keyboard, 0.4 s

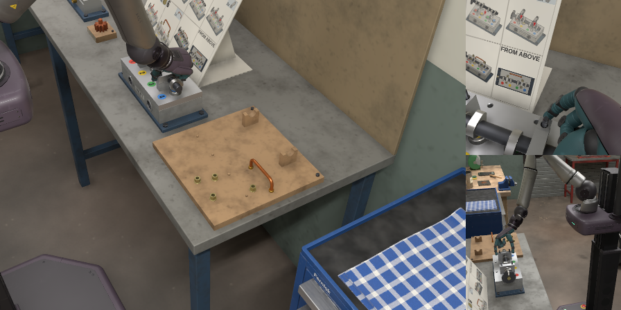R -141 868 1232, -25 88 41, 85 1 52, 50, tips 14 3 125, 15 91 126, 7 45 63, -10 43 56, -22 41 51. Base. Camera 971, 2 69 73, 100 -3 0

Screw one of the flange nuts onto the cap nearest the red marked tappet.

> z5 thumb 1 -3 0 index 0 3 0 middle 0 -1 6 ring 0 -4 5 little 1 -2 6
